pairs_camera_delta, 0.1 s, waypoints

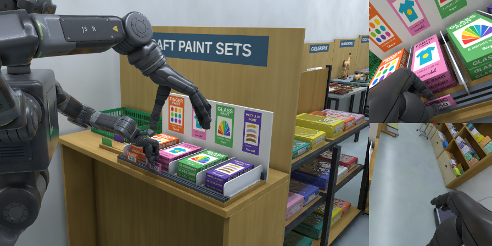R -14 0 795, -2 96 26, 97 -4 22, 96, tips 15 -12 123, 21 106 124, 4 106 125, -13 107 122, -28 104 102. L -125 167 1477, 17 95 28, -53 32 -79, 0, tips 15 -37 124, 17 -53 126, 7 -45 63, -10 -43 56, -22 -42 51. Base. Camera 613, 2 -97 -26

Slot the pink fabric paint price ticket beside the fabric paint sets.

R: position x=+1 y=+0 z=+0 rotation rx=-0.1 ry=+0.0 rz=+0.1 thumb thumb_x=+0 thumb_y=+0 thumb_z=+0 | L: position x=+0 y=-5 z=-2 grip=+4 thumb thumb_x=+0 thumb_y=+6 thumb_z=+0 index index_x=-1 index_y=-7 index_z=-1 middle middle_x=+0 middle_y=+0 middle_z=+2 ring ring_x=+0 ring_y=+1 ring_z=+1 little little_x=+0 little_y=+1 little_z=+1 | base forward=+0 left=+0 turn_left=+0.0
